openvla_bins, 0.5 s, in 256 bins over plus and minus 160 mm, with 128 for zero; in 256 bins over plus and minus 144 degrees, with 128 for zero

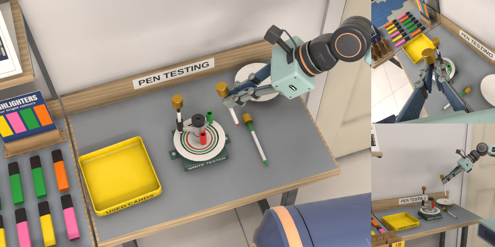R 98 -55 1142, -69 33 64, 11 -83 55, 7. Base. Camera 1159, -6 -56 -83

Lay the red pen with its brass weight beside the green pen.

159 125 136 125 146 131 0 128 128 128
